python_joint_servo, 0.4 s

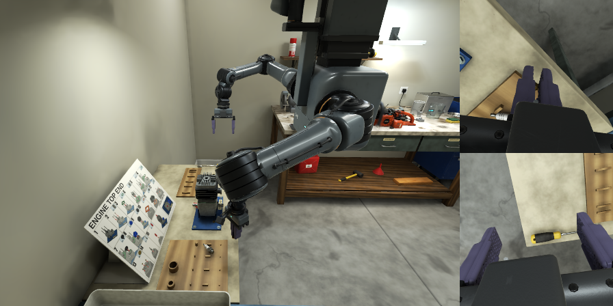R joints 120 71 -123 119 -71 16 48, 400 -325 301, 0 26 -97, 100 0 0, 94. L joints 80 32 -123 112 -56 -22 22, 334 163 55, 0 0 -100, -59 81 0, 9. Torso joints 722. Base. Camera 354 832 772, 1 -89 -46, -100 -1 0
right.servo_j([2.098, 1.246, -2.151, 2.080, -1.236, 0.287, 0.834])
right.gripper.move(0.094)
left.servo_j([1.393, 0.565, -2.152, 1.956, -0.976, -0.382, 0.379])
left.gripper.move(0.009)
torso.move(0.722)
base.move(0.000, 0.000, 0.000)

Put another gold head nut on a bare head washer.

right.servo_j([2.099, 1.246, -2.150, 2.081, -1.237, 0.288, 0.835])
left.servo_j([1.605, 0.466, -2.102, 2.025, -1.087, -0.189, 0.048])
left.gripper.move(0.006)
